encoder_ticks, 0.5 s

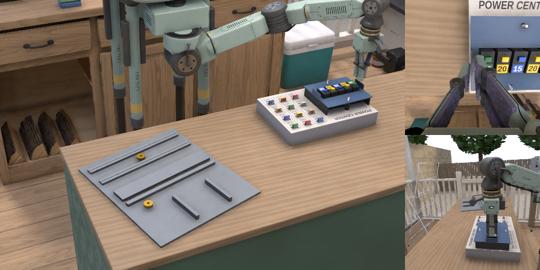R joints -86 108 78 54 80 110 28, 565 520 1003, 0 -3 -100, 0 -100 3, 7. Torso joints 587. Base. Camera 2031 -745 2005, -75 34 -56, 41 91 2
1068,3277,2940,2668,2953,3303,2361,7,587,0,0,2048

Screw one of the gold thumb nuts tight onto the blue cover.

1048,3305,2896,2810,2895,3320,2208,38,587,0,0,2048
